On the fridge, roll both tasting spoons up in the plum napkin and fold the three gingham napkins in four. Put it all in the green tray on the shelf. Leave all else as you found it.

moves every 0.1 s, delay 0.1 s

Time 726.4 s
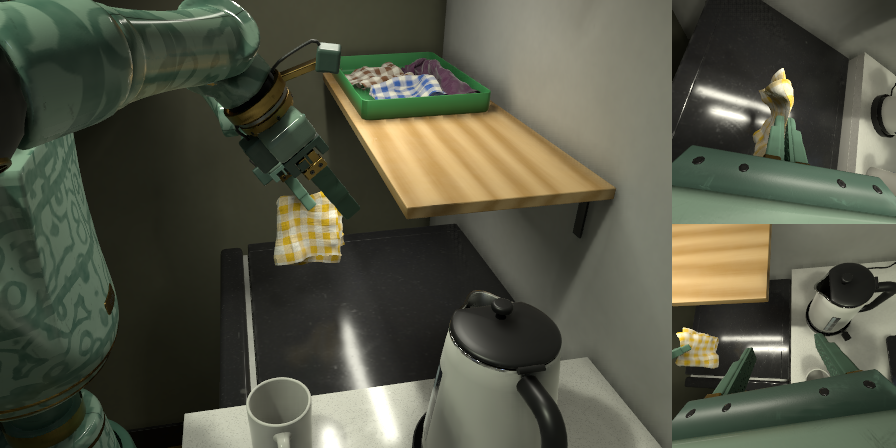C529 R499576397552583521538500407081e448522317 L485622489558580487518471406003e409557548

Re499497500 L496459497504499499500e498474497
L496459498504499499500
L497460499504499499500
L499458500504500499500
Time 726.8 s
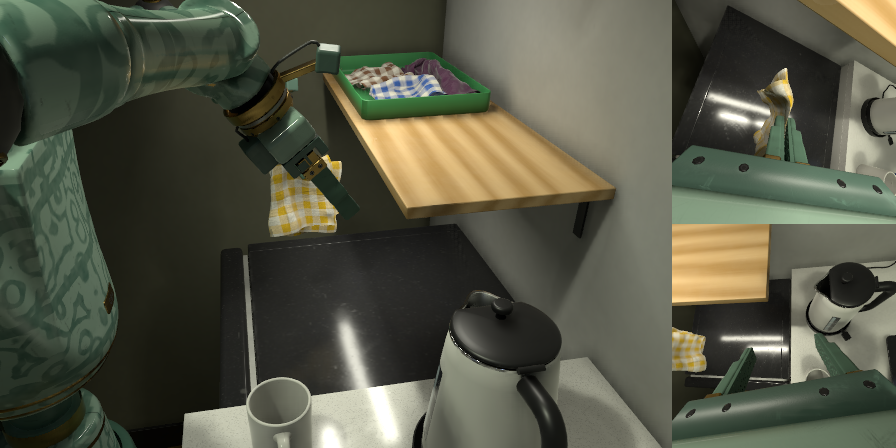C529 R499576397552583521538500407081e448521317 L484605488560580492519476405003e408546548

L500458501504500499500
L500458502503499498500
L500458503503499498500
L500458505503499498500
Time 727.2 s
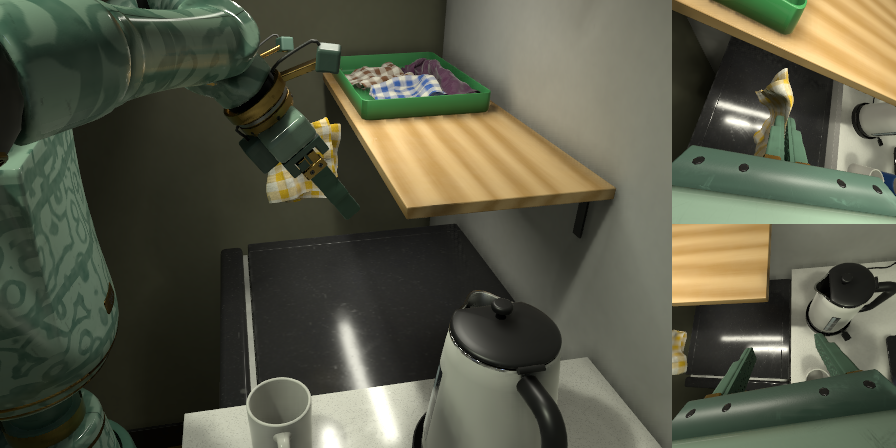C529 R499576397552583521538500407081e448521317 L484588489562579496519480404003e405538546

L501459505502500498500
L501459505502500498500e491482496
L501459505502499498500e492482495
L503458505501499497500e493484495
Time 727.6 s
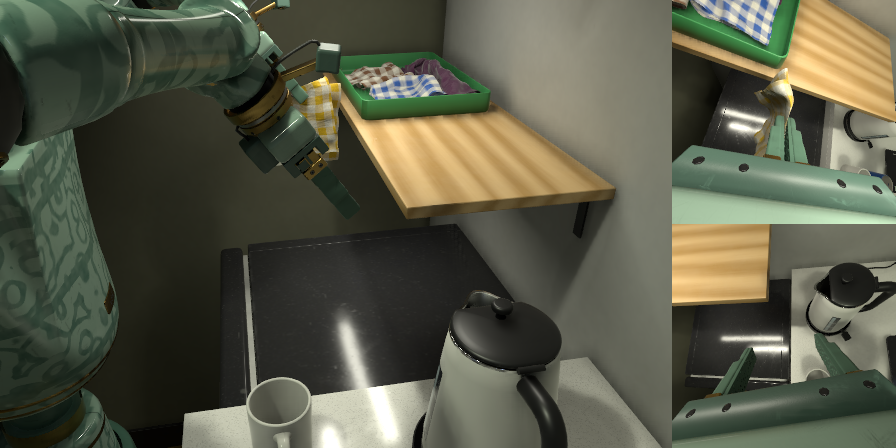C529 R499576397552583521538500407081e448521317 L485571491564577499519483403003e401531545

L506456507501500497500
L509455509501500497500
L513457510
L516460511500499498500
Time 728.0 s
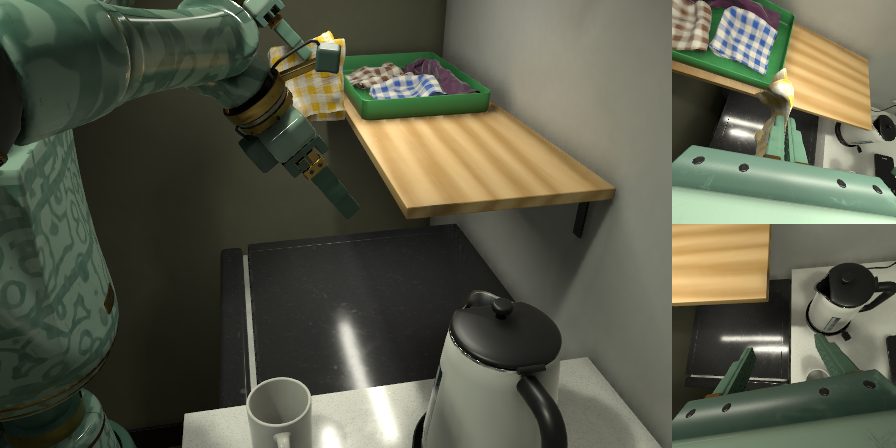C529 R499576397552583521538500407081e448521317 L489552495567575500519483403003e400526543

L518469512500499498500
L520477513
L525484515499500499500
L530488515497500500500e516499491
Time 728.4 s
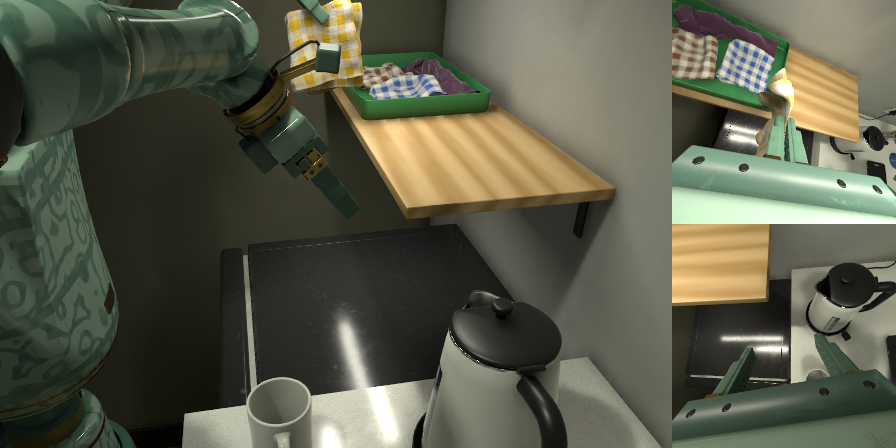C529 R499576397552583521538500407081e448521317 L498542500567574499519482404003e405524539

L536490516496500501500e521500488
L539492517495500501500e525502486
L539496516494501501500e527505485
L538499516494501501500
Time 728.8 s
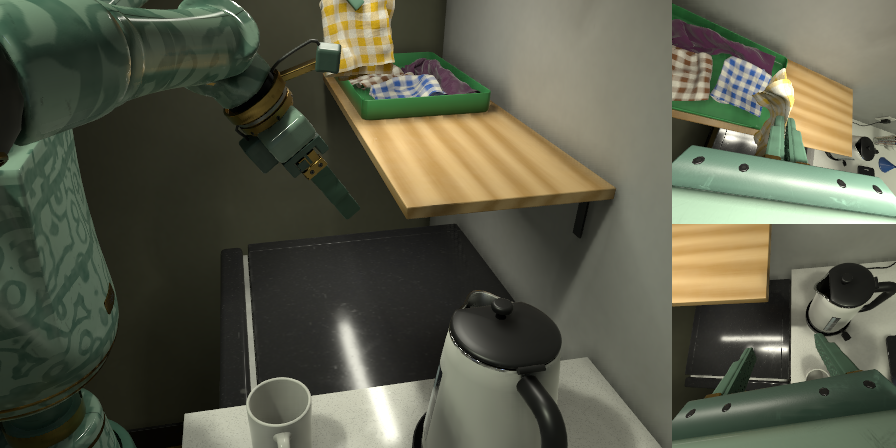C529 R499576397552583521538500407081e448521317 L513539507565575493519475405003e415524533

L537504515494501502500
L535508514494501502500
L532511513493501503500
L527512511494501503500
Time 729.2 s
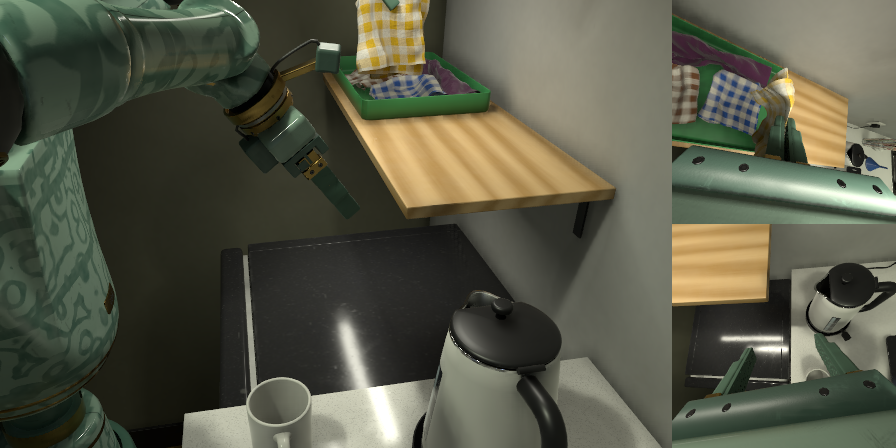C529 R499576397552583521538500407081e448521317 L528542512562577485518467407003e428528523

L521511508495501502500
L514508505497501501500
L507504502
hold
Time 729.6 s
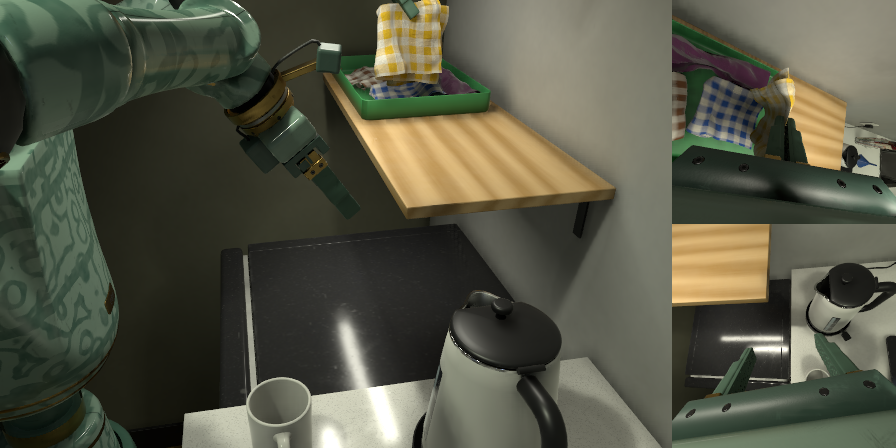C529 R499576397552583521538500407081e448521317 L535546515560578480518463409003e437531512

hold
hold
hold
hold
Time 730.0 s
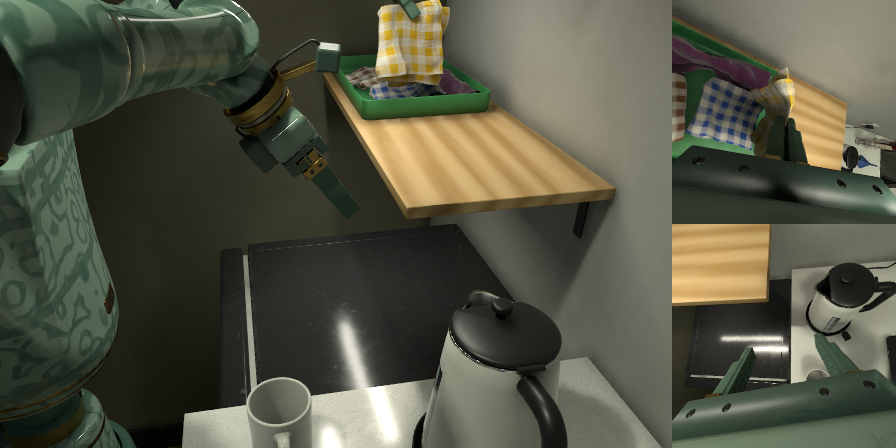C529 R499576397552583521538500407081e448521317 L535546515560578480518463409003e437531512

hold
hold
hold
hold
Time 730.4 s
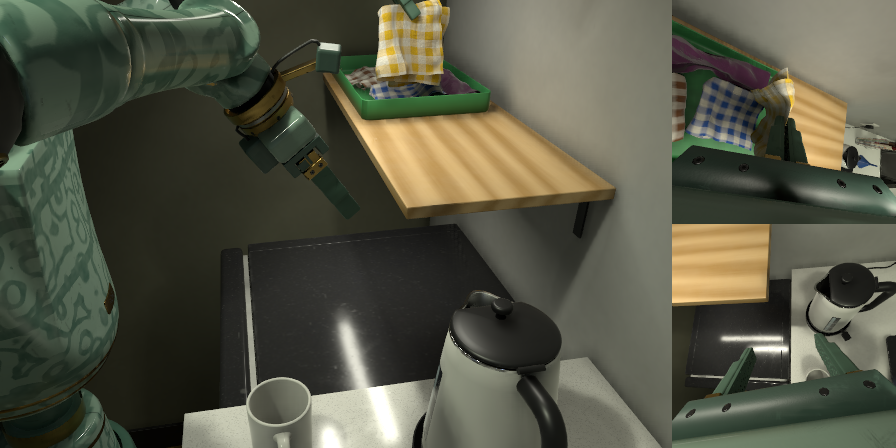C529 R499576397552583521538500407081e448521317 L535546515560578480518463409003e437531512

hold
hold
L500503495498500500500
L501506490496500499500
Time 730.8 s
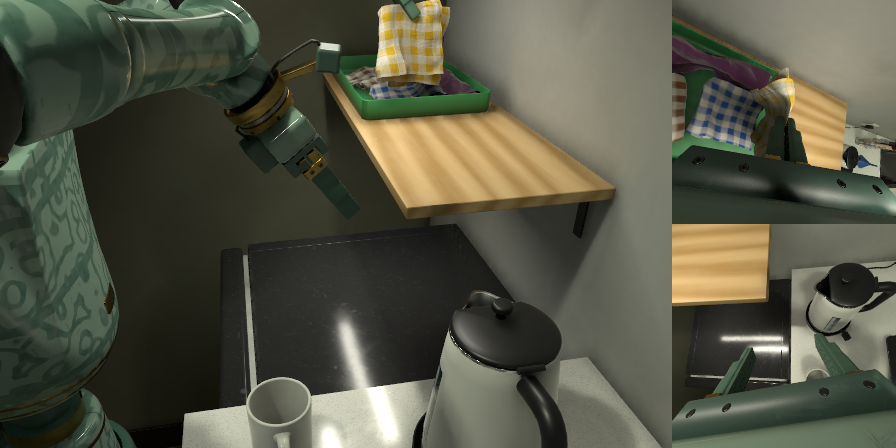C529 R499576397552583521538500407081e448521317 L535546514560578479518462409003e437532513

L502511489494500499500
L501514493495500499500
L500516502496500499500
L498516510
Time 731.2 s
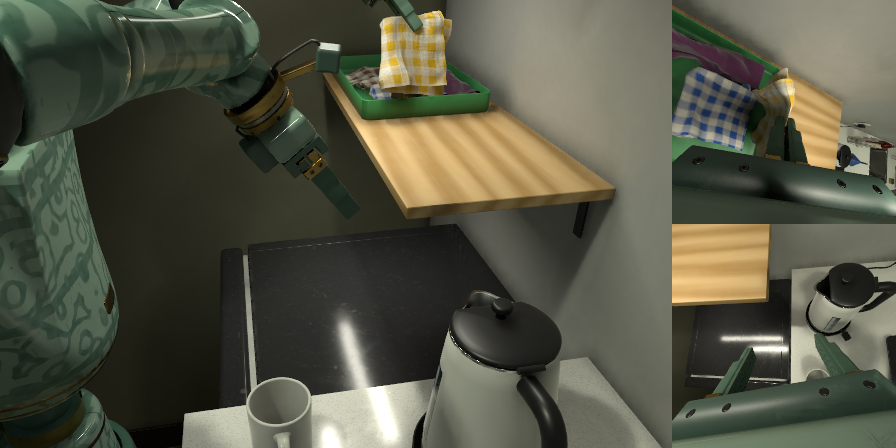C529 R499576397552583521538500407081e448521317 L536552512561575474518456412003e435535519

L497514515
L496512517e494504510
L495509519
L495507520
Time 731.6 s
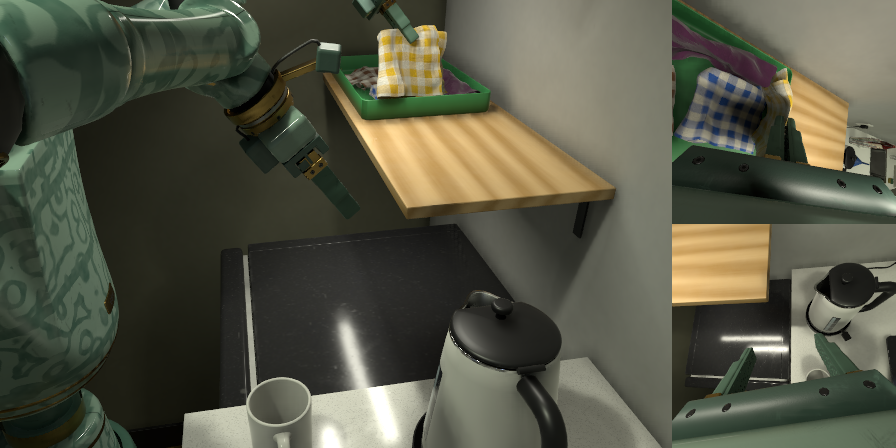C529 R499576397552583521538500407081e448521317 L534557519561575474517455412003e433538524

L495508520501500500500
L496509519
L496511518501500501500
L496511518502500501500
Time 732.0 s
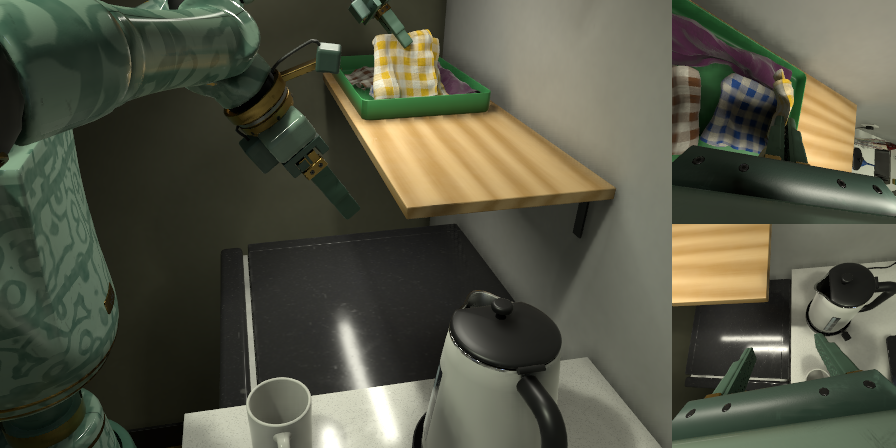C529 R499576397552583521538500407081e448521317 L533561527561575475518456412003e432541526

L496513517
L496515516502500500500
L496515516502500500500
L497515515502500500500
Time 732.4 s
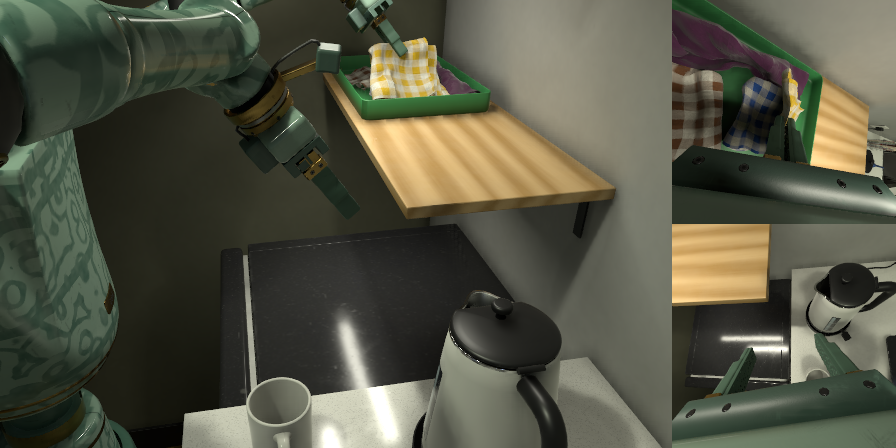C529 R499576397552583521538500407081e448521317 L531567534560576477518459411003e431544529

L497515514502500500500
L497516514502500500500
L497516514502500501500
L497517513502500501500
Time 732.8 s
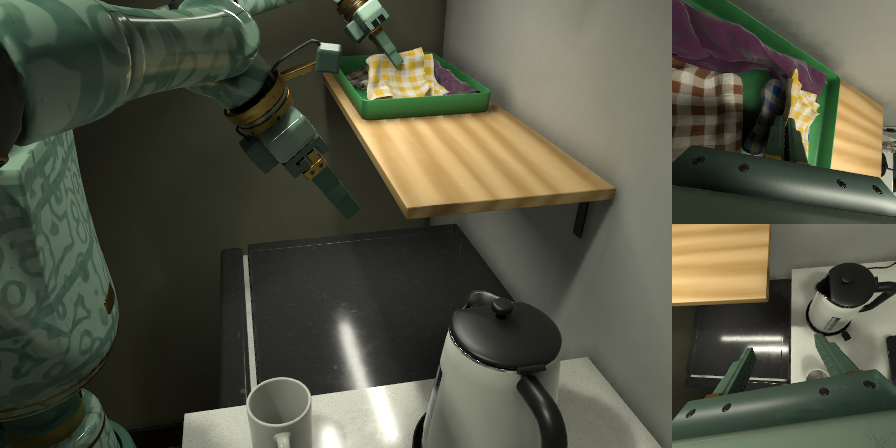C529 R499576397552583521538500407081e448521317 L530574540560577479518461409003e430547531

L498515510
L498514508
L498510506
L498508505
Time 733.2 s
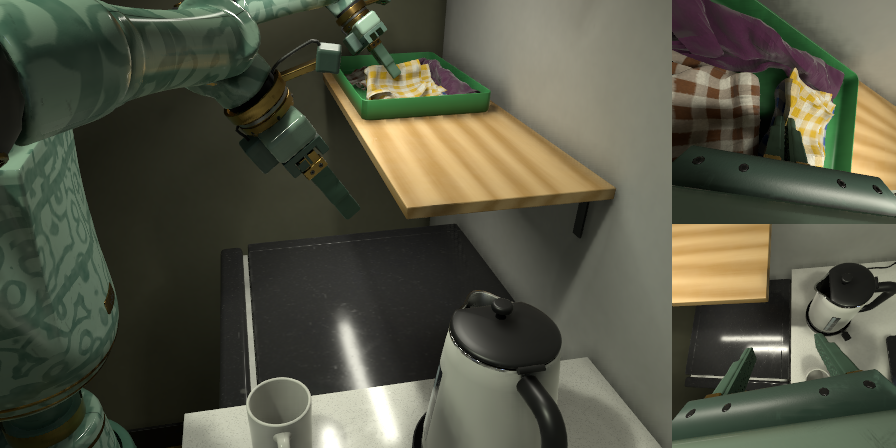C529 R499576397552583521538500407081e448521317 L530580543559578480518463409003e430550532

hold
hold
hold
hold
L500499498500500500510
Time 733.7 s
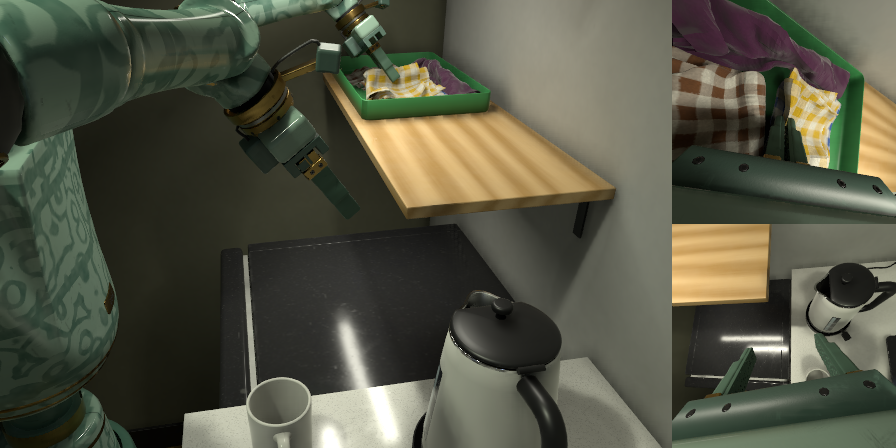C529 R499576397552583521538500407081e448521317 L529581544559578480518463409003e429551532

L500498497500500500513
L500498496
L500498496500500500506e498496501
L500498496
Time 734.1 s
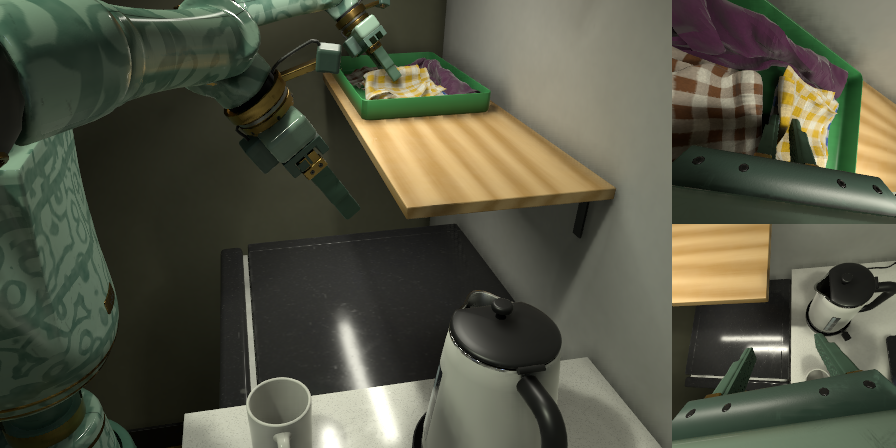C529 R499576397552583521538500407081e448521317 L530581543559578480518463409022e429550532

L499497497
L496494500
L491490503
L487485505
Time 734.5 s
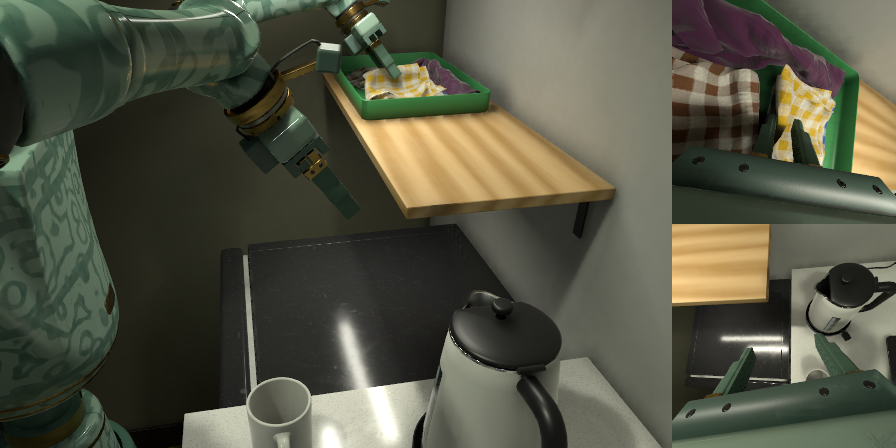C529 R499576397552583521538500407081e448521317 L528578542559578480518463409022e427549534

L485482505500500500508
L486479503501500499500
L488479500502500499514
L491478498507501499500
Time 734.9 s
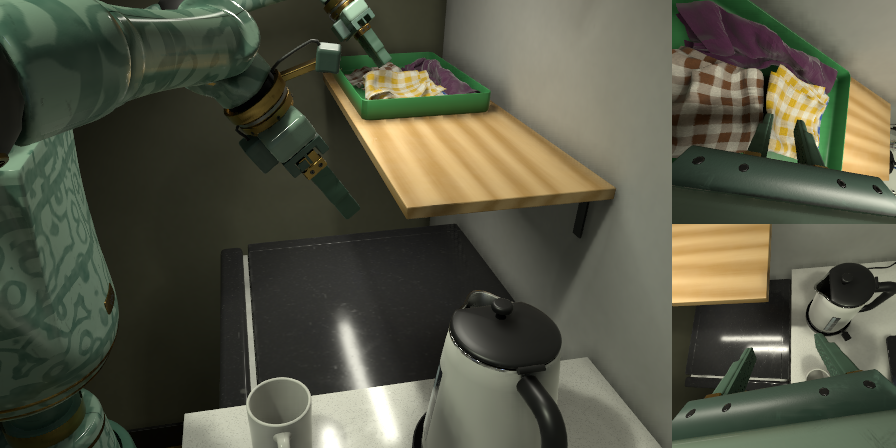C529 R499576397552583521538500407081e448521317 L523570544560578481518464409044e422545538

L494478497512502498513
L495477496515501498500e489485502
L495478495516500498516e490483501
L493479494514498498500e488485502
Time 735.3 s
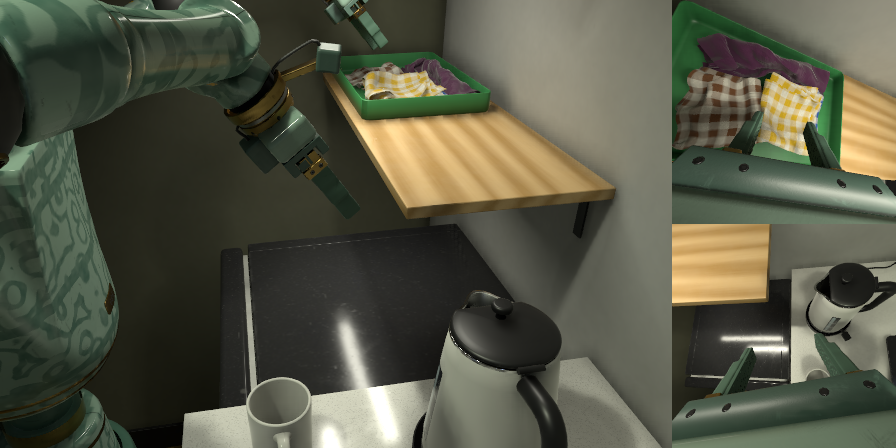C529 R499576397552583521538500407081e448521317 L521561542562578496516482403073e418539539

L491480493512496498512e488486502
L491483493510494498500
L491486492508494498505
L493489492506494498500
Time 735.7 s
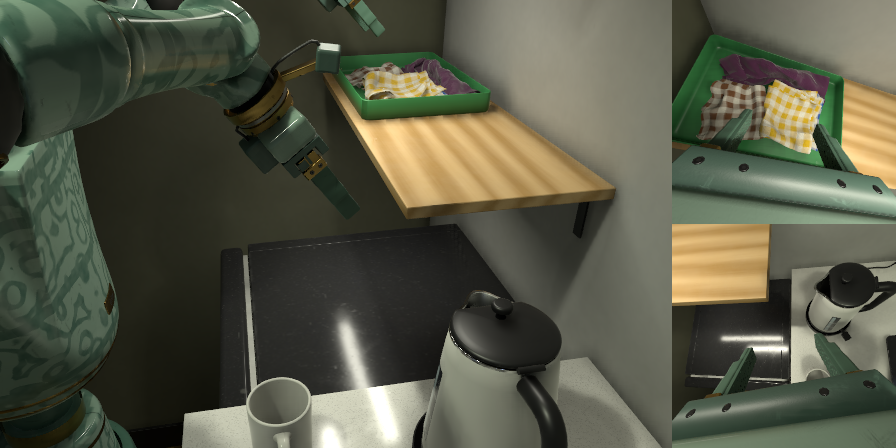C529 R499576397552583521538500407081e448521317 L517554540565575512522496403090e413534540

L494492494504496499500
L497496497502498500500
L499499500501499500500
L500500500
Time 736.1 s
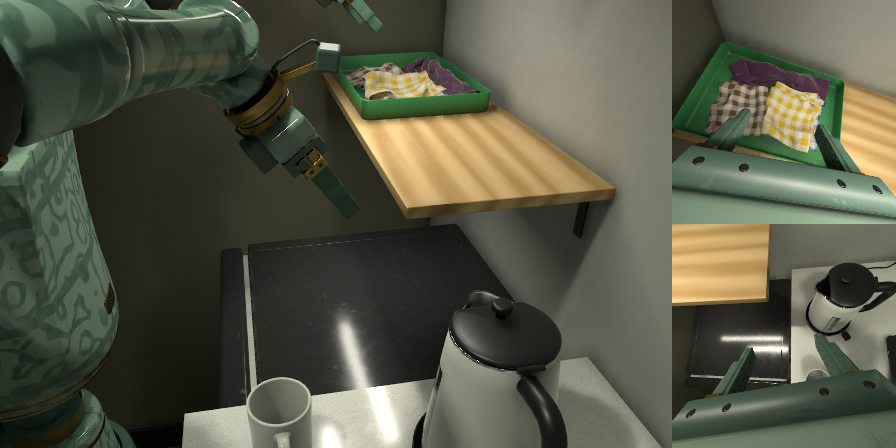C529 R499576397552583521538500407081e448521317 L516552538565574518526500404090e412533540

hold
L498499499500500500503
L493499497
L486498494500500500507
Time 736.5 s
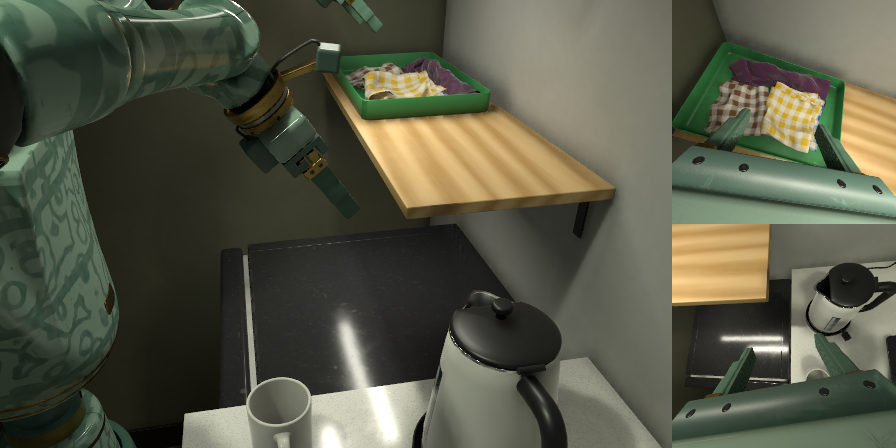C529 R499576397552583521538500407081e448521317 L515552538565574518527500404090e412532540

L478497491
L473495488500500500511
L471496487
L471496486500500501504
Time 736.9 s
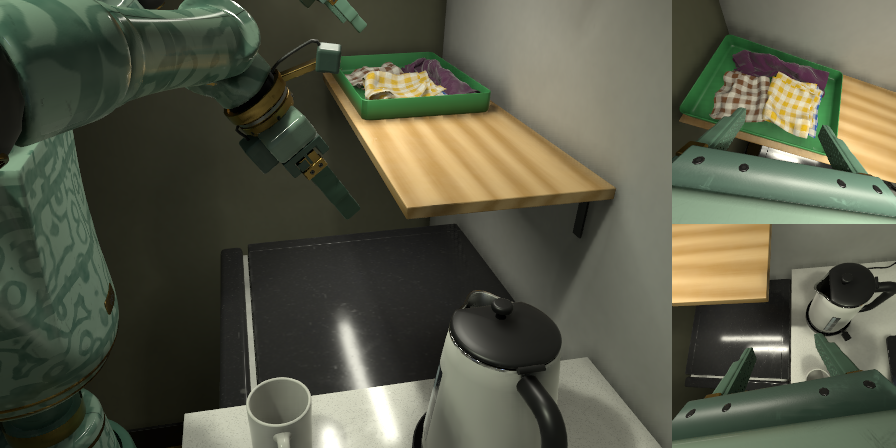C529 R499576397552583521538500407081e448521317 L505551533565574518527500404101e404532544

L470496486
L471496487499500501504e480496506
L473496488
L477497489
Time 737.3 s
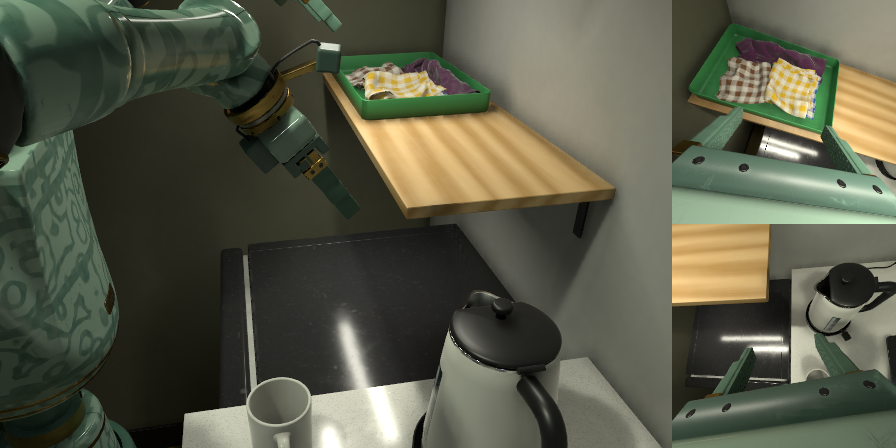C529 R499576397552583521538500407081e448521317 L493549528565574518527500404109e396531547

L483498492
L488498494
hold
hold
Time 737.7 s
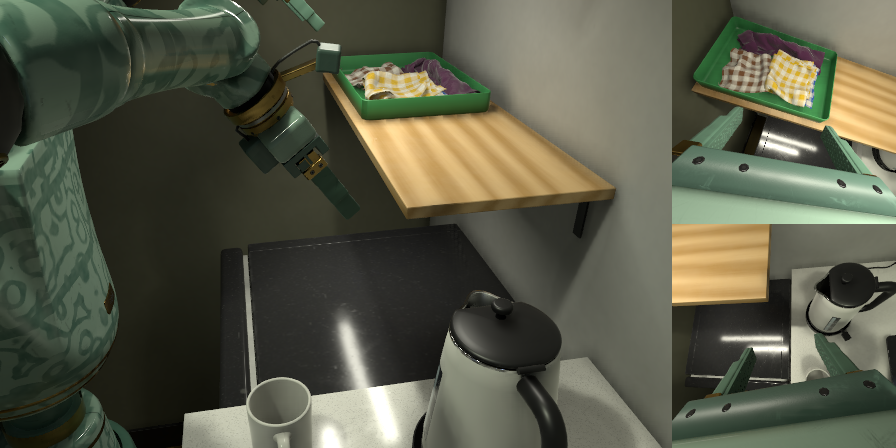C529 R499576397552583521538500407081e448521317 L488549526565574518527500404109e393531548

L499500500
hold
hold
hold
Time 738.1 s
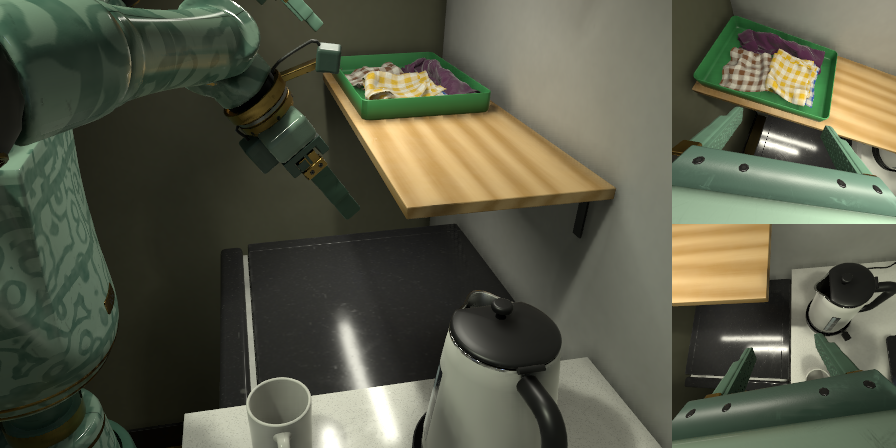C529 R499576397552583521538500407081e448521317 L488549526564574518527500404109e393531548

hold
hold
hold
hold
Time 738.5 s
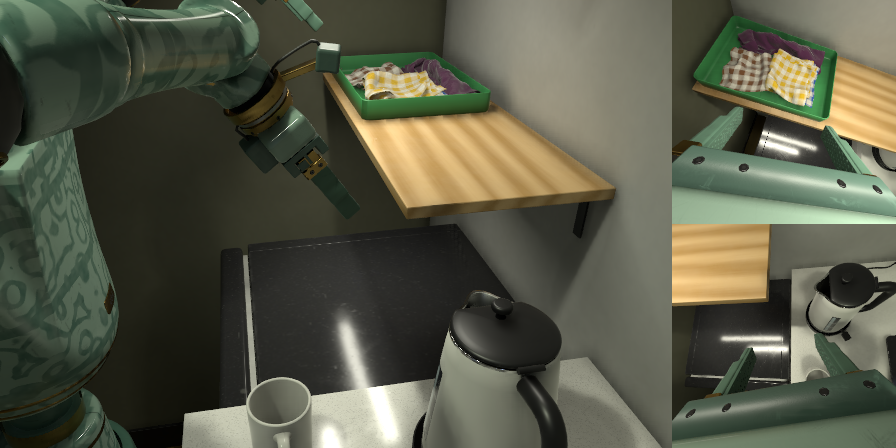C529 R499576397552583521538500407081e448521317 L488549526564575518527500404109e393531548

done
